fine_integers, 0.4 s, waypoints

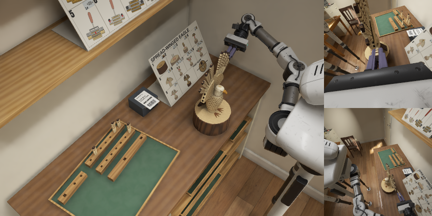R 647 -297 1145, -5 91 -41, 100 5 -2, 6. Base. Camera 176 822 2209, 39 -50 -78, -79 -61 -1
64669,-29712,114513,-14711,-15277,-9396,605,0,0,0

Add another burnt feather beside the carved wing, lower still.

62615,-27894,113851,-14712,-15276,-9390,5,-13,25,1
